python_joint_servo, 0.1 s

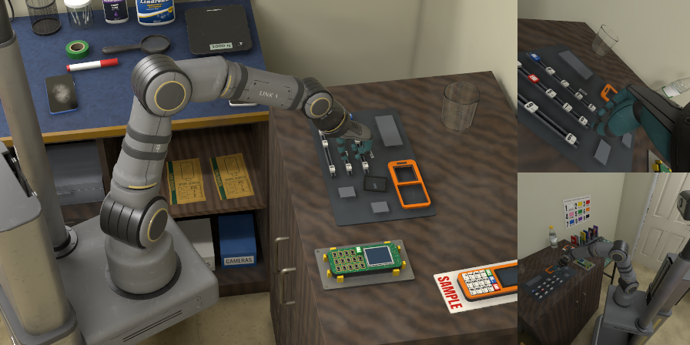R joints -30 17 -37 106 5 27 19, 541 -28 60, -1 10 -99, 91 -40 -5, 7, tips 13 25 104, 13 53 105, 6 36 62. Torso joints 492. Base. Camera -300 -1044 1305, 37 61 -70, 85 -53 -1
arm.servo_j([-0.522, 0.293, -0.641, 1.849, 0.084, 0.473, 0.338])
arm.gripper.move(0.007)
arm.move_thumb(0.013, 0.025, 0.104)
arm.move_index(0.013, 0.053, 0.105)
arm.move_middle(0.006, 0.036, 0.062)
torso.move(0.492)
base.move(0.000, 0.000, 0.000)

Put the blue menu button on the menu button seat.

arm.servo_j([-0.574, 0.417, -0.613, 1.701, 0.108, 0.499, 0.453])
arm.move_middle(0.005, 0.036, 0.062)
